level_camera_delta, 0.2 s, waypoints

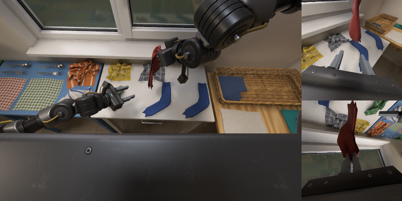R 39 361 381, -42 65 64, -84 0 -55, 7. L -110 545 311, 68 47 56, 58 12 -81, 49. Base. Head 0 64. Camera 1538, 0 90 43, 100 0 0

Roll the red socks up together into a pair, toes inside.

R500500500500500500498 L526494499496487496500 B500500500
